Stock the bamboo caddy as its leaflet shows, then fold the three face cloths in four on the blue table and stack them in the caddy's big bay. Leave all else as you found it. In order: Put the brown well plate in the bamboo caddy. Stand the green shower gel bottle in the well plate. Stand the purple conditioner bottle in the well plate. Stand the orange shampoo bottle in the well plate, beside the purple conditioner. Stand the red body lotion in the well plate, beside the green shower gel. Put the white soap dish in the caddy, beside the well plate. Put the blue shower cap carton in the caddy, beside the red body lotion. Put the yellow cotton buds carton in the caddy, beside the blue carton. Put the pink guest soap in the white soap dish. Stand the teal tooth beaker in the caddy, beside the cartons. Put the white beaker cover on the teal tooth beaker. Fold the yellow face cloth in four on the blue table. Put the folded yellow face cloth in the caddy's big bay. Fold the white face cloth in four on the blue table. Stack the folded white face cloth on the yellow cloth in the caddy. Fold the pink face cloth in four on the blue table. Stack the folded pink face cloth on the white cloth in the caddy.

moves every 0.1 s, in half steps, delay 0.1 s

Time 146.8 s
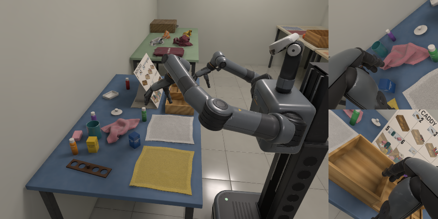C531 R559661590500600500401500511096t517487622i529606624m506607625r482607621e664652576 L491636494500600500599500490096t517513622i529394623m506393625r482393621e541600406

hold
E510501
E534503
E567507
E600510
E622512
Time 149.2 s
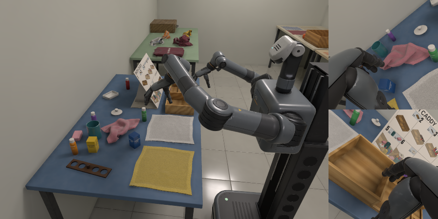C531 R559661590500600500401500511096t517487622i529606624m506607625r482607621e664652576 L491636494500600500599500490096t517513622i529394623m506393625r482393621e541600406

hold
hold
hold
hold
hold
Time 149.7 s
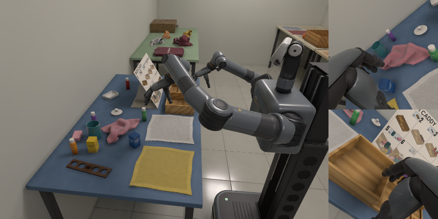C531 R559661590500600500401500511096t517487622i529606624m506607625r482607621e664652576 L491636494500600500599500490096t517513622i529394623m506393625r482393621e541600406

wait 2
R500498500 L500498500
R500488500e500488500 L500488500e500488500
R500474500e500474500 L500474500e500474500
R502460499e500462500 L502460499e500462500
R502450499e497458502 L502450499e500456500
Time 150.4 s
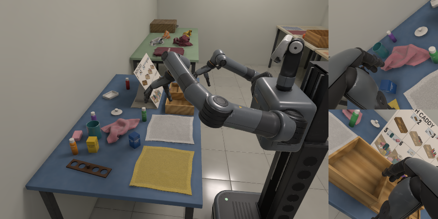C531 R559657590500600500401500511096t517487622i529606624m506607625r482607621e664649577 L491632494500600500599500490096t517513622i529394623m506393625r482393621e541598406

R500448500e497454502 L500448500e501452502
R500452500e498454501 L500452500e501454502
R500458500e500456500 L500458500e500458500
R499458498e500458500 L500458500e500458500
R499456498e500458500 L499458498e500458500
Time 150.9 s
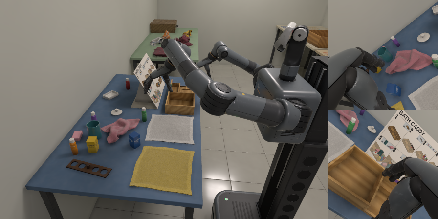C531 R559644590500600500401500511096t517487622i529606624m506607625r482607621e663637577 L491619494500600500599500490096t517513622i529394623m506393625r482393621e541585406

R500458500e500458500 L499458498e500458500
R500460500e502458499 L500460500e500460500
R500460500e502458499 L500460500e500458500
R500466500e503460498 L502466499e499460498
R502480499e505470497 L502478499e499472498
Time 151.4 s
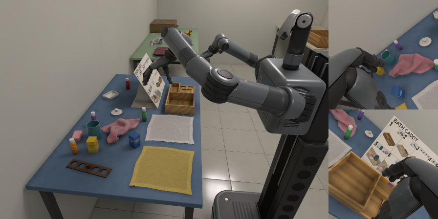C531 R559632590500600500401500511096t517487622i529606624m506607625r482607621e663624577 L491607494500600500599500490096t517513622i529394623m506393625r482393621e541572406

hold
R500498500
hold
hold
hold
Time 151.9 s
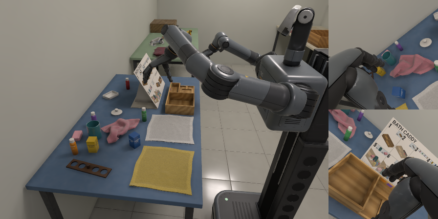C531 R559631590500600500401500511096t517487622i529606623m506607625r482607621e664622577 L491606494500600500599500490096t517513622i529394623m506393625r482393621e541570406

B500500498
B500500492
R500500500 B500500480
R501500502 L499500503 B500500467
B500500456
R505500504 L503498505 B500500447
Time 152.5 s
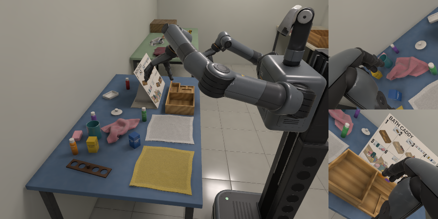C531 R566631594500600500401500516096t517487622i529606623m506607625r482607621e670622575 L493606501500600500599500485096t517513622i529394623m506393625r482393621e539570411

B500500439
B500500433
L500500500 B500500428
B500500423
R503500500 B500500421
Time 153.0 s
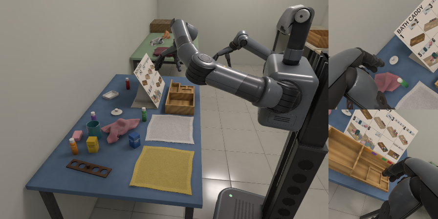C531 R603631609500600500409500541096t517487622i529606623m506607625r482607621e701622561 L508606538500600500592500460096t517513622i529394623m506393625r482393621e529570443

B500500421
B500500423
L501498498 B500500426
B500500432
R498500499 B500500439
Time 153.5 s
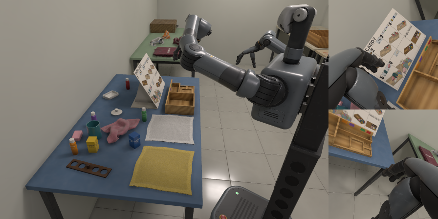C531 R647631613500600500424500565096t517487622i529606623m506607625r482607621e727622540 L536606572500600500576500435096t517513622i529394623m506393625r482393621e528570474

L499500497 B500500448
R498498499 B500500457
R496498499 L497500497 B500500468
L496500499 B500500479
L496500499 B500500491
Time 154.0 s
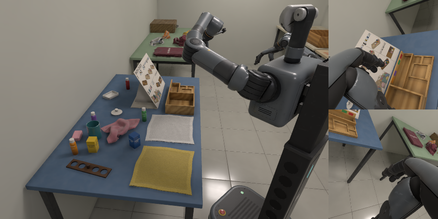C531 R672631609500600500436499577096t517487622i529606623m506607625r482607621e738622526 L556606588500600500564500424096t517513622i529394623m506393625r482393621e531570491

R496498501 L497500497 B505500498
L497500497 B514500501
B526500501
B538500500
B548500500
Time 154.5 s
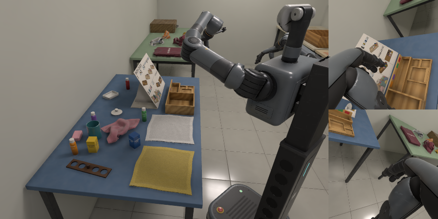C531 R670630613499600501437499578096t517487622i529606623m506607625r482607621e734622531 L554606592499600501564501423096t517513622i529394623m506393625r482393621e527570495

R497504505 B555500500
B560500500
B564500500
B566500499
B564500499
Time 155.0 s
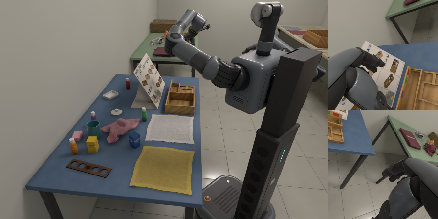C531 R649631640500600501437499578096t517487622i529606623m506607625r482607621e711622559 L532606619500600500564500423096t517513622i529394623m506393625r482393621e504570524

B560500499
B554500500
B547500500
B537500500
B526500499
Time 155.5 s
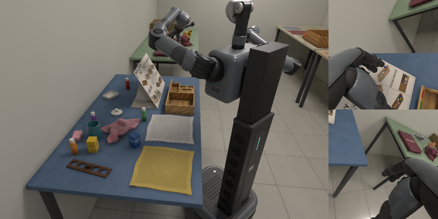C531 R631631662500600500437500578096t517487622i529606623m506607625r482607621e696622578 L514607641500600500564500423096t517513622i529394623m506393625r482393621e489570543

B514500500
hold
hold
hold
hold
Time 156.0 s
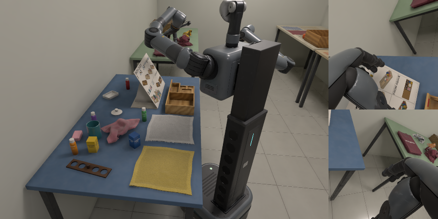C531 R627631667500600500437500578096t517487622i529606623m506607625r482607621e691622584 L510606646500600500564500423096t517513622i529394623m506393625r482393621e484570549

hold
hold
hold
hold
hold
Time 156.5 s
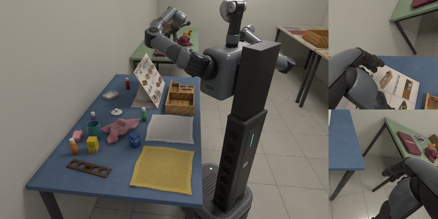C531 R627631667500600500437500578096t517487622i529606623m506607625r482607621e691622584 L510606646500600500564500423096t517513622i529394623m506393625r482393621e484570549

hold
E509494
E531475
E560452
E580436
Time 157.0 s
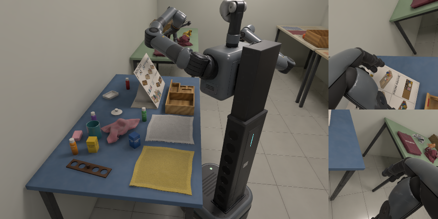C531 R627631667500600500437500578096t517487622i529606623m506607625r482607621e691622584 L510606646500600500564500423096t517513622i529394623m506393625r482393621e484570549

E580436
E557454
hold
hold
hold
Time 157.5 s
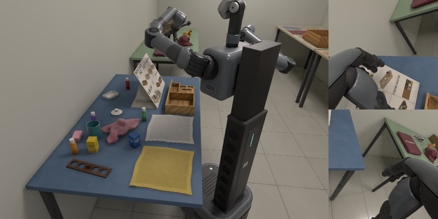C531 R627631667500600500437500578096t517487622i529606623m506607625r482607621e691622584 L510606646500600500564500423096t517513622i529394623m506393625r482393621e484570549

hold
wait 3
L500500500501500498500
L503504500502498494500
L506508499502496487500
L510510500504492478500
